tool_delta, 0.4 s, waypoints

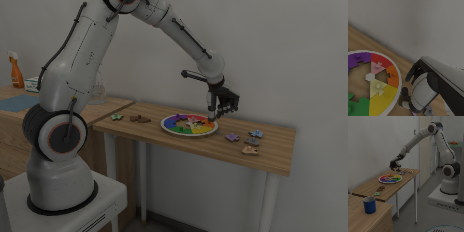R 188 414 1070, 1 100 1, 57 -1 82, 10, tips 24 44 155, 25 89 157, 9 62 105, -14 57 94, -30 56 85. Base. Camera 469, 1 35 94, 100 -2 0

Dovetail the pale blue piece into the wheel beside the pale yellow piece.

R352568511502499549499t500500500i500499500m500500499r500500500l500500500 B500500500
